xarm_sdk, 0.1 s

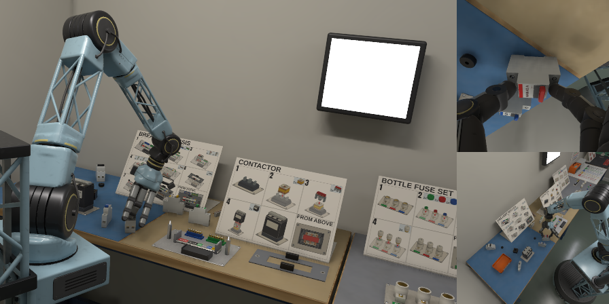R 507 243 74, -30 22 -93, -58 -81 -1, 49, tips 0 -37 176, 30 122 160, 0 34 178, -30 121 160. Base. Camera -426 -976 680, 74 63 -23, 66 -74 11
arm.set_servo_cartesian([506.8, 242.8, 74.5, -179.7, 22.2, -35.4])
arm.set_gripper_position(271)
arm.move_thumb(0.0, -37.5, 176.0)
arm.move_index(30.3, 121.9, 159.5)
arm.move_middle(0.0, 34.4, 178.3)
arm.move_ring(-30.3, 120.9, 160.4)
base.move(0.0, 0.0, 0.0)

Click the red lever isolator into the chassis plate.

arm.set_servo_cartesian([507.4, 243.2, 73.0, -179.6, 22.1, -35.5])
arm.set_gripper_position(182)
arm.move_thumb(0.0, -25.8, 174.0)
arm.move_index(30.3, 122.9, 158.5)
arm.move_middle(0.0, 17.6, 174.3)
arm.move_ring(-30.3, 122.9, 158.4)
